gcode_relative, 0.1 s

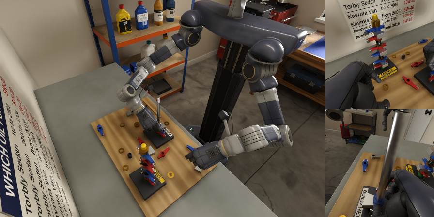R 458 9 101, -46 8 -88, 18 98 0, 22, tips 17 21 106, 17 73 108, 6 43 74, -10 40 66, -21 39 59. L 470 262 187, -8 -46 -88, -98 18 0, 25, tips 15 -19 124, 15 -75 125, 7 -43 74, -10 -40 66, -21 -39 59. Base. Camera 792 462 808, -43 -55 -72, -79 61 1

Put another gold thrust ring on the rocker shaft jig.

T1 G91 G1 X6.1 Y-1.0 Z5.6 A0.0 B0.0 C-1.5 S22.4
T2 G91 G1 X0.0 Y0.0 Z0.0 A0.0 B0.0 C0.0 S25.6
